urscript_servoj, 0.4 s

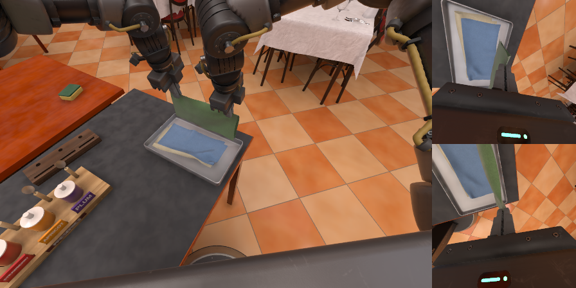R joints 121 5 -117 103 -70 14 128, 530 -99 206, 21 -15 -97, 80 -54 26, 2. L joints 113 7 -116 76 -59 19 -141, 644 62 206, 21 -15 -97, 80 -55 26, 2. Torso joints 658. Base. Head -7 53. Camera 124 -9 586, 60 -7 -80, -12 -99 0
servoj([2.1162, 0.0911, -2.0400, 1.8019, -1.2292, 0.2437, 2.2359]) # right
rq_move(250) # right
servoj([1.9751, 0.1271, -2.0303, 1.3330, -1.0375, 0.3382, -2.4659]) # left
rq_move(250) # left
set_torso([0.658])
set_base([0.000, 0.000, 0.0000])
set_head([-0.1208, 0.9192])

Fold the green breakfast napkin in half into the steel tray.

servoj([2.0558, 0.0295, -2.1418, 1.6210, -1.2325, 0.1240, 2.1255]) # right
rq_move(247) # right
servoj([1.8807, 0.0825, -2.0618, 1.1222, -0.8889, 0.2893, -2.5714]) # left
rq_move(248) # left
set_base([0.000, 0.000, -0.0003])
